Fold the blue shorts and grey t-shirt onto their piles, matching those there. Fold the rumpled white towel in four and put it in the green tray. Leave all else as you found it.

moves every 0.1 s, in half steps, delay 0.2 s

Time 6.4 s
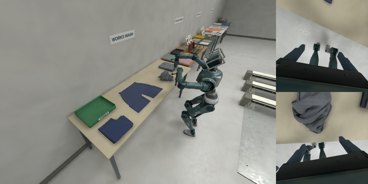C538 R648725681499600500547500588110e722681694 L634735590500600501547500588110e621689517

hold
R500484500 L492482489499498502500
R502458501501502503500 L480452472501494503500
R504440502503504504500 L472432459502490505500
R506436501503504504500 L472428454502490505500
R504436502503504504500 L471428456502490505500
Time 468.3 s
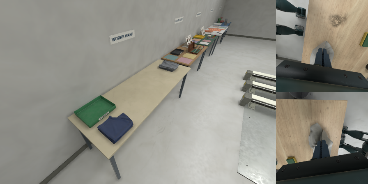C538 R279702109500600500540500591003e291671179 L329705078500600500441500419003e402666077

hold
hold
hold
hold
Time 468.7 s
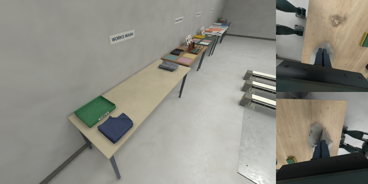C538 R279702109500600500540500592003e291671179 L329705078500600500441500419003e402666077

hold
R503476504496506503500 L502472496496500503500
R505452507494512504500e514466516 L504444496494500504500
R509438509491516504500e518460518 L506430496493500505500
R512440508491516504500e515468514 L506434496493502505500
R511442505491514504500e515470510 L505436494493502505500
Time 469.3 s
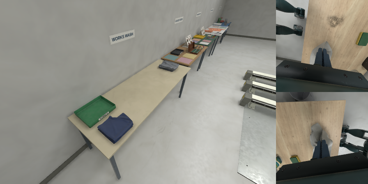C538 R280695110498600497545504589003e292668180 L330697078498600497441496419003e403663078

R511440505493514505500e521462511 L508436493493500505500
R511438505493516505500e522462509 L510432494493500505500
R511438505491514504500e519468507 L511432492490500506500
R509440505490510506500 L509436491489502508500
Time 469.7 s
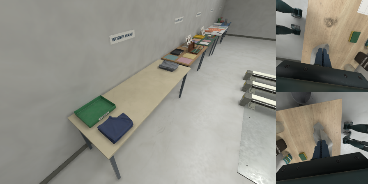C538 R282683111494599491554511583003e296661183 L331683077494599492441490420003e404658083

R513438502488506510500 L509436491488502510500
R513436500486502511500 L511434492487502509500
R513436500486502511500 L514434494487502509500
R513436500487502509500 L515436492486502511500
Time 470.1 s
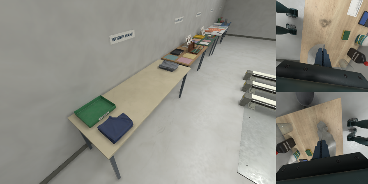C538 R285670112488598484559520578003e300654184 L333669075488598484441480422003e405652087

R517434497487502509500 L517436488486502511500
R518432496487502512500 L518434491487502512500
R515438497487502512500 L518440496488502510500
R510462498 L512462495491502504500
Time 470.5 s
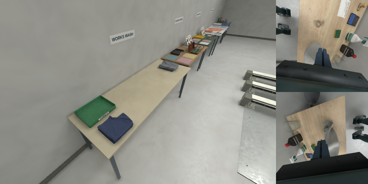C538 R288654111480594474558533575003e306648185 L337654073479594474442467426003e409645092

R503486499
L498500499
hold
hold
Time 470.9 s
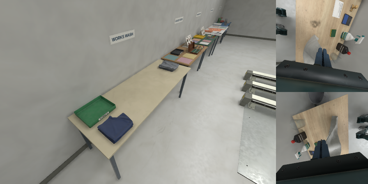C538 R289649111477593471557537573003e308646184 L339649072477593470442463428003e410644094

hold
hold
R500500500
hold
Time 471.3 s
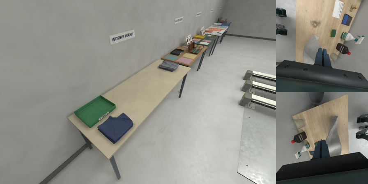C538 R289649111477593471557537573003e308646184 L339649072477593470442463427003e410644094

hold
hold
hold
hold
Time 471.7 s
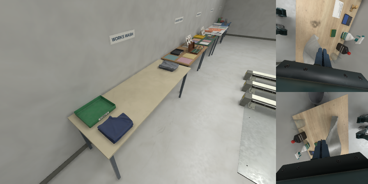C538 R290649111477593471557537573003e308646184 L339649072477593470442463427003e410644094

hold
hold
hold
hold
